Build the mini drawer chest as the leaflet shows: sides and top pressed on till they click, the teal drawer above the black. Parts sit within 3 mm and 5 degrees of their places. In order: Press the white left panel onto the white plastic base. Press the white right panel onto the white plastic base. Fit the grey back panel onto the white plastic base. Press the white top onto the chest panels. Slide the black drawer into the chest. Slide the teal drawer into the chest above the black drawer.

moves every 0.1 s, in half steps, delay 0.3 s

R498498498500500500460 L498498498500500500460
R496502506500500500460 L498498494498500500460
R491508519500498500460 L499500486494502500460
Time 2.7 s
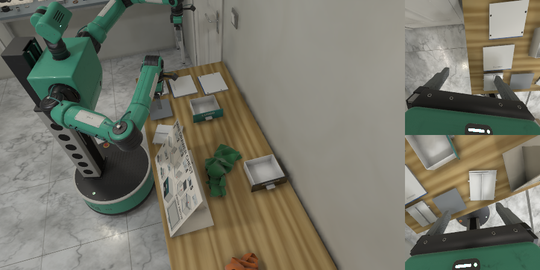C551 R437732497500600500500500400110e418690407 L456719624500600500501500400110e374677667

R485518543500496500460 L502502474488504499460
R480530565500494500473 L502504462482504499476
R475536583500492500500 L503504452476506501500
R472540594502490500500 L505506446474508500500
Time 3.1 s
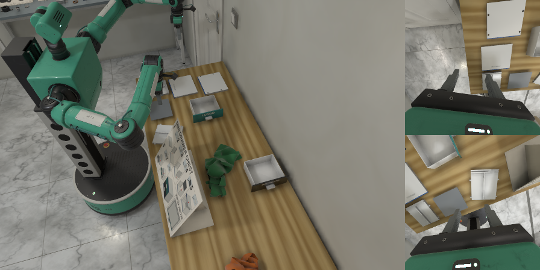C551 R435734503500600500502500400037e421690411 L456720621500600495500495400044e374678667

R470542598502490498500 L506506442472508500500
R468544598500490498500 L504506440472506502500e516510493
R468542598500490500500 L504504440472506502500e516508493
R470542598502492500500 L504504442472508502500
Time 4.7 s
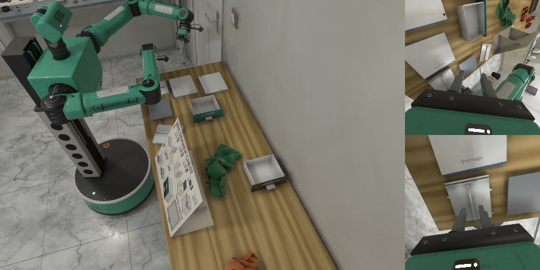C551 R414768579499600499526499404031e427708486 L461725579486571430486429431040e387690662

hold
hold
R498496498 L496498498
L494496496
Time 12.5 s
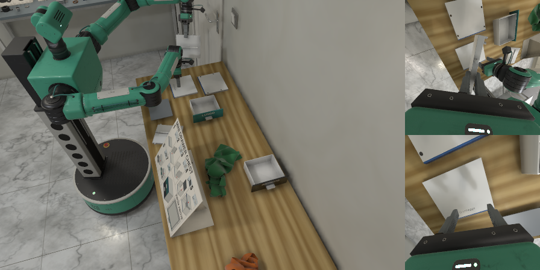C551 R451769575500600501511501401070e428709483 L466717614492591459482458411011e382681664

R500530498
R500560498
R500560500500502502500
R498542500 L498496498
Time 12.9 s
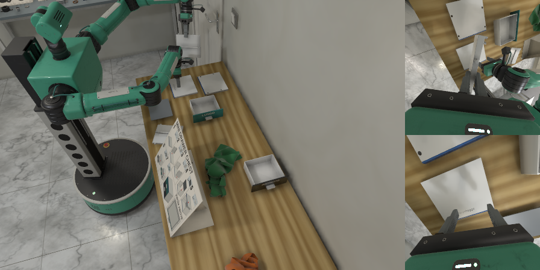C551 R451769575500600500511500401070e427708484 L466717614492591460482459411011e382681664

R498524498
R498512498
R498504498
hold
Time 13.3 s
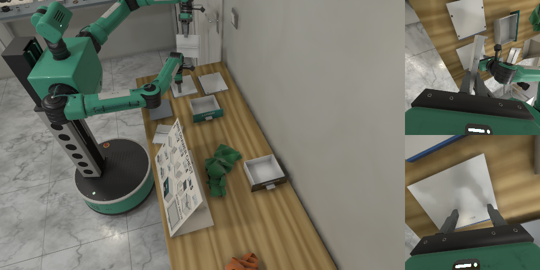C551 R451781576499600500510500401070e426715486 L466717614492591460482459411011e382681664

R498502498500500500500
hold
R496502498
R490504495
R480504495
R466506492
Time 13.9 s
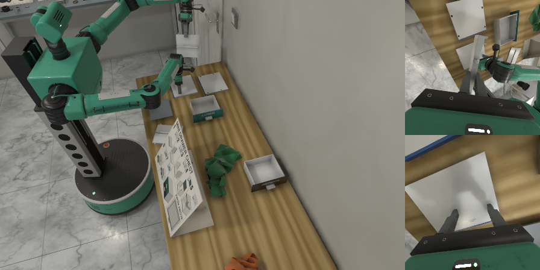C551 R451783576500600500510500401070e426716486 L466717614492591460482459411011e382681664

R455506489
R449506489
R446506491
R444506491
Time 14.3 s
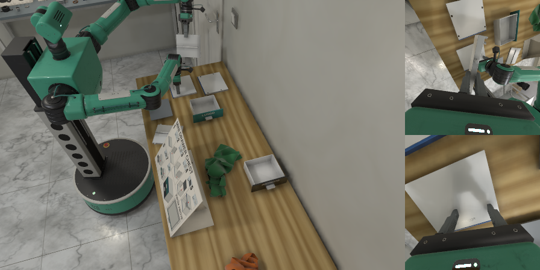C551 R447783575501600500510500400070e427716483 L466717614492591460482459411011e382681664

R444506491
R444504491
R445504489
R447504489
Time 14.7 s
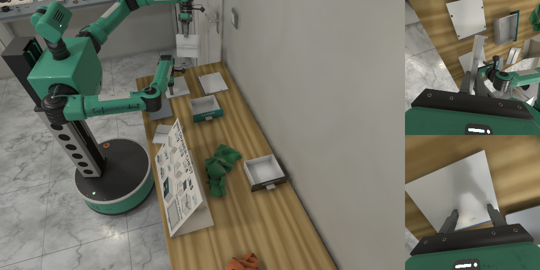C551 R436783573501600500510500400070e428716480 L466717614492591460482459411011e382681664

R450506491
R460506494
R472506494
R484506495
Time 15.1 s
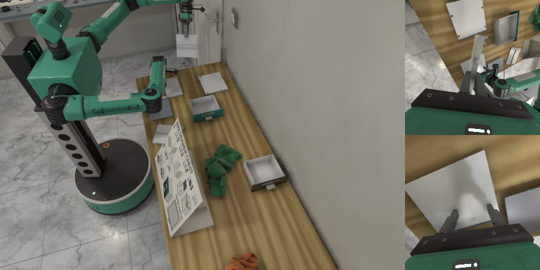C551 R426783571501600500510500400070e428716478 L466717614492591460482459411011e382681664

hold
hold
R494500498 L510510495504496498500
R494492496 L525526491510488499500
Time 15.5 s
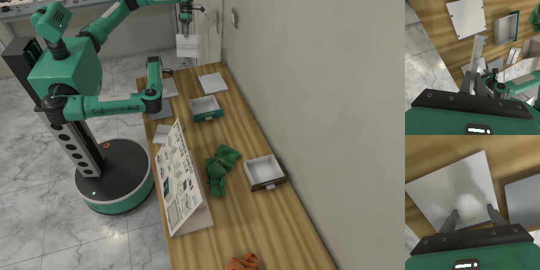C551 R421783571500600500510500400070e428716478 L466717614492591460482459411011e382681664

R497480492 L543548485518480499500
R497468486 L559564478524472497500
R492464473 L572580474530466498500e561496452
R490466465 L576586475532462500500e574496436
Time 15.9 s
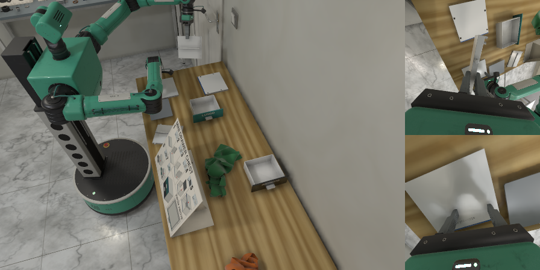C551 R420783571500600500510500401070e428716478 L469721614494593463485462409011e384682662

R490470463 L574580476532464502500e577504429
R490476467 L565572478528468502500e573510426
R493484478 L547554485520476501500
R495490488 L527532490514486501500
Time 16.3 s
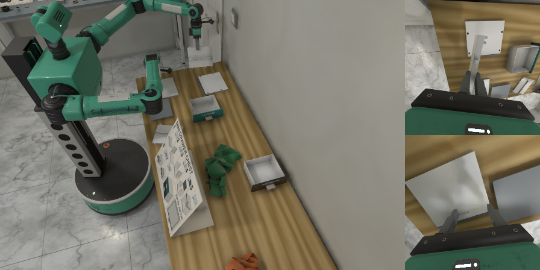C551 R419775565500600500510500400070e430711471 L486740608500599486512486402011e401681648

L510512495
L500502498502498498500
R498498498
L498496498
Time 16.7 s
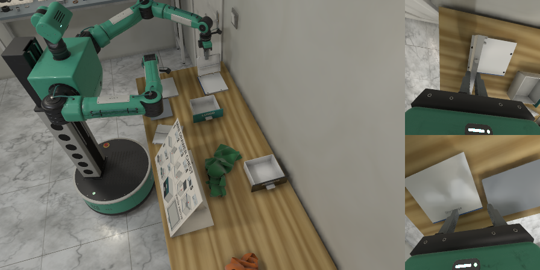C551 R418772561499600500510500400070e431710468 L495751606500600500527500404011e409683640

hold
hold
L498496496
hold
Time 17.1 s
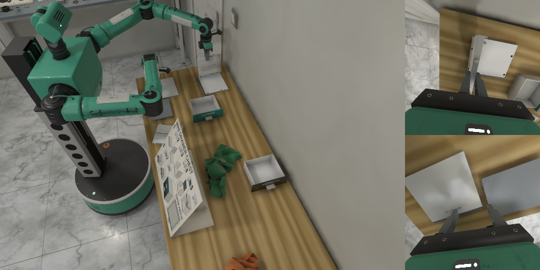C551 R418772561499600500510500400070e431710468 L496751606500600500527500404011e409683640

hold
hold
L496498500500500502500
L496498504
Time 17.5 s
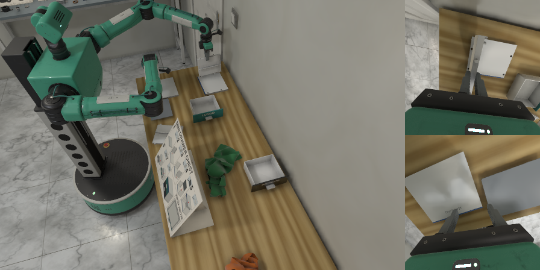C551 R418772561499600500510500400070e431710468 L496751605500600500527500404011e409683639

L496496506498498504500
L496496508498498504500
L496498506498500504500
L496502504
L496506500
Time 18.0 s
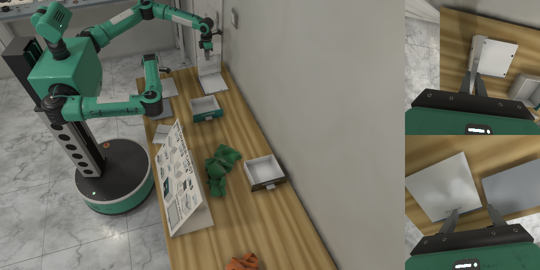C551 R418772561499600500510500400070e431710468 L495751607498600498528499404011e409684639

L498508500
L498508498
L498508498
L498508498
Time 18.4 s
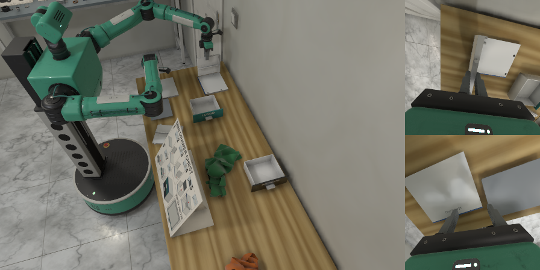C551 R418772561499600500510500400070e431710468 L495752608496600498528499404011e409685640

L498508498
L496508498
L496510498
L498514498
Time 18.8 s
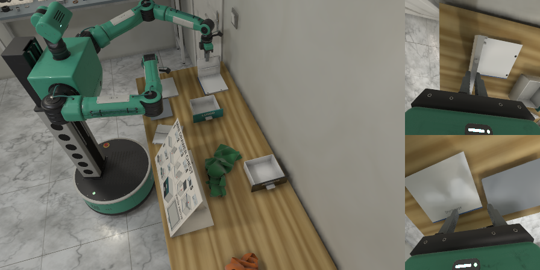C551 R418772561499600500510500400070e431710468 L495755608496600498528499404011e409686640

L498520498
L498524498
L498528498
L498532498
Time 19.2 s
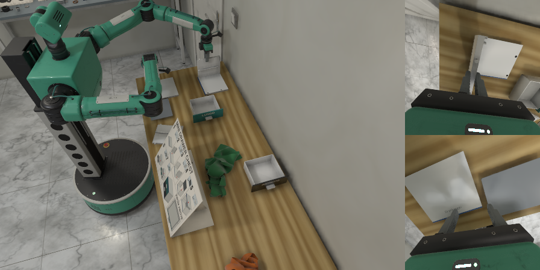C551 R418772561500600500510500400070e431710468 L495755608497600498528499404011e409686640

L498538498
L500500498
hold
L498500498
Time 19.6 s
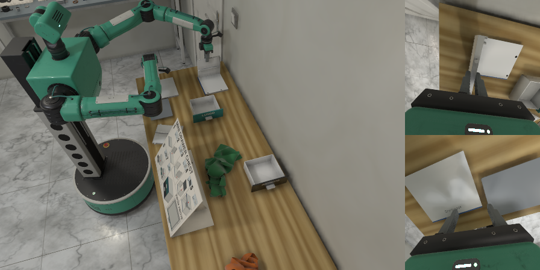C551 R417772560500600500510500401070e431710468 L495755608497600498528499404011e410687639

hold
L494500498
hold
L494498498
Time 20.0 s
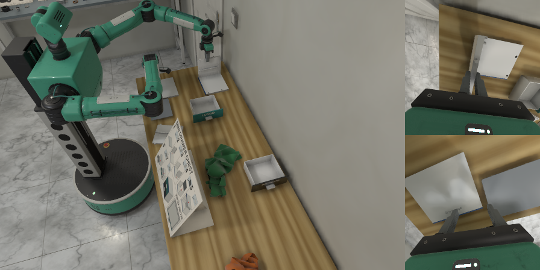C551 R418772561499600500510500400070e431710468 L496755608497600498528499404011e410687639

R500494492 L492494498
R503490484 L486486497
R503482476 L468470492
R504478470 L449458489
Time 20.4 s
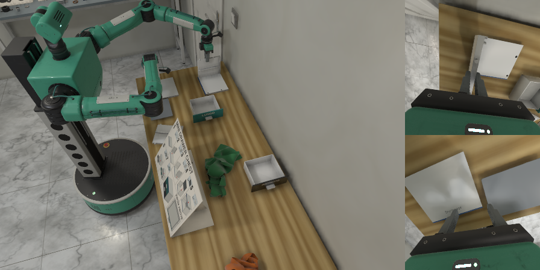C551 R418772561499600500510500400070e431710468 L495755608497600498528499404011e409687640

R504478472 L425464485e459476542
R503482476 L413480485e453480545
R503490486 L415504487
R502496492 L427526487
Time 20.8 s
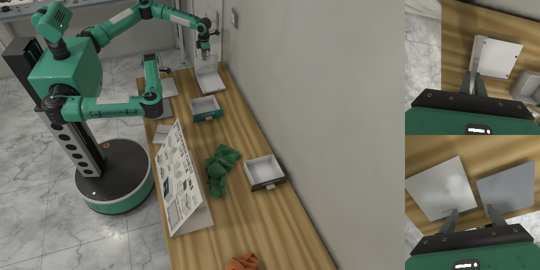C551 R419769556500600500510500400070e431708464 L489750607496600498528499404011e405684645

L449532489
R498498498 L468526492
L486512495
L494504498
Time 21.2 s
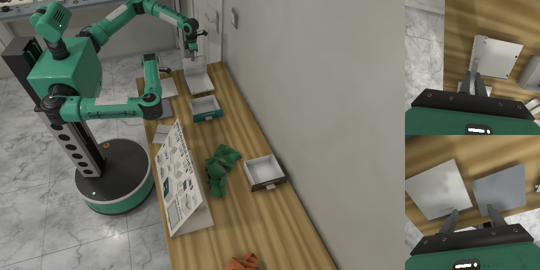C551 R420767553499600500510500400070e432706460 L471751604497600498528499404011e395682654

L498500498
hold
hold
L498496498
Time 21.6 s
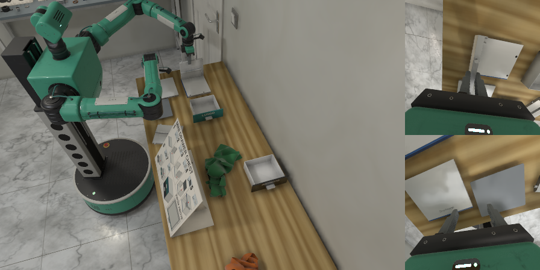C551 R420767553499600500510500400070e432706460 L467755603496600498528499404011e393684656

hold
hold
hold
R498498498500500500470 L498498498500500500519
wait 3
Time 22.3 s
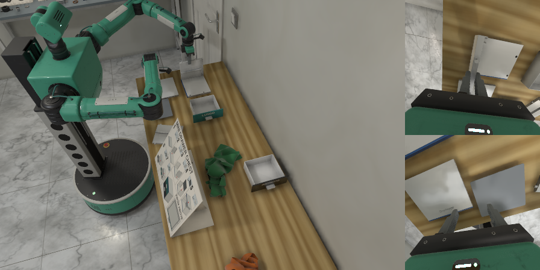C551 R420767553499600500510500400058e432706460 L467755603496600498528499404015e393684656

R498498498
R501494488502500500500 L498488498
R503488476506500500500 L496478498
R506478460510502501500 L495464486
R509470444514502501500 L492454471500502500500
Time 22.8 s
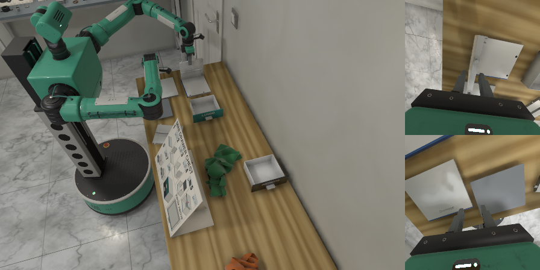C551 R420766553499600500510500401040e432706459 L467755603496600498528499404030e393684656

R514464431516502501500 L485460443500506500500
R515460423518502501500 L481472417502508498500e528480470
R515460421518502501500 L476484396502510498500e539476456
R515460421518502501500 L471496384500512500500e545482449
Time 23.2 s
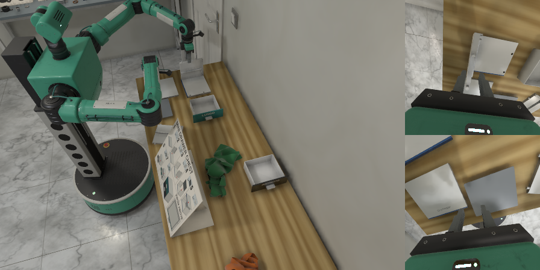C551 R422761543499600509509509401040e431706442 L466747599496600498527499404030e394681655

R517460423518504501500 L469502378500514500500
R517460425518504501500 L471504378500514498500
R515460423518502501500 L471508378500512498500
R515460423518502501500 L471510378500512500500e553494421
